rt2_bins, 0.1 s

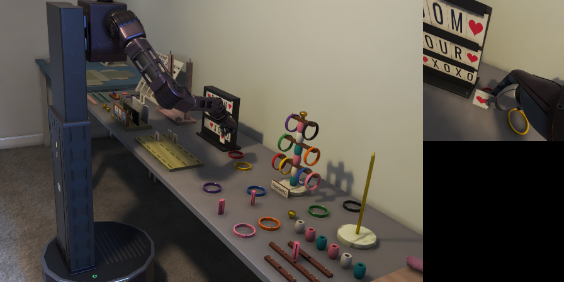R 507 -226 103, 5 37 -93, 99 -12 1, 0, tips 12 34 105, 13 46 106, 5 37 55, -9 35 49, -18 34 45. Base. Camera -499 -1739 738, 49 80 -35, 86 -51 6

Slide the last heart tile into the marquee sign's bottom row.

0 141 130 124 128 128 128 255 128 128 128 128 128 128 128 128 128 128 128 128 128 128 128 128 128 128
